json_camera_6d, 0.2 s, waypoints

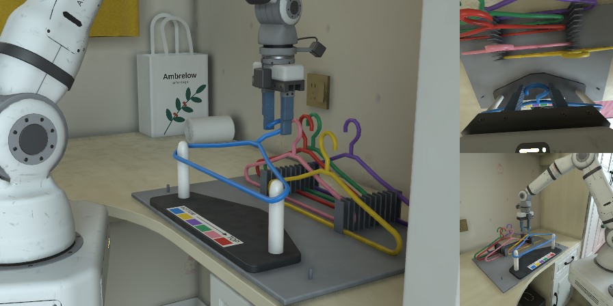R 92 -52 1196, 1 97 23, 49 20 -85, 49. Base. Camera 413, 0 -97 -22
{"arm": {"position": [0.092, -0.052, 1.196], "rotation": [0.871, -0.121, 0.476, 0.491, 0.201, -0.848], "gripper": 0.049}, "base": [0.000, 0.000, 0.000]}

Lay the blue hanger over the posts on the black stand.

{"arm": {"position": [0.108, 0.069, 1.233], "rotation": [0.840, -0.361, 0.404, 0.491, 0.191, -0.850], "gripper": 0.039}, "base": [0.000, 0.000, 0.000]}
